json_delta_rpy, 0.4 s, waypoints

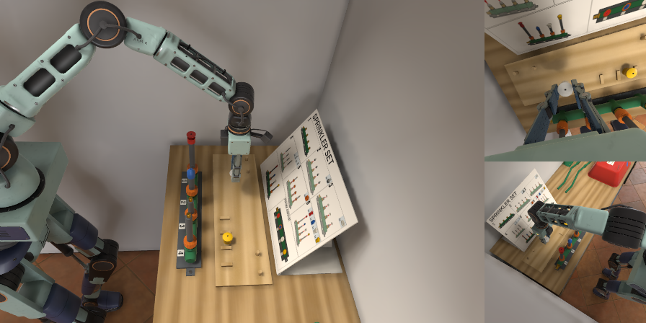R 593 157 106, 1 0 -100, 1 -100 0, 32. Base. Camera 507 -563 912, 10 69 -72, 100 -6 8

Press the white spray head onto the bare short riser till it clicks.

{"arm": {"position": {"x": -57.6, "y": -58.4, "z": 59.6}, "rotation": {"roll": -0.2, "pitch": 0.6, "yaw": 0.0}, "grip": 0.00}, "base": {"forward": -0.2, "left": -0.1, "turn_left": 0.0}}
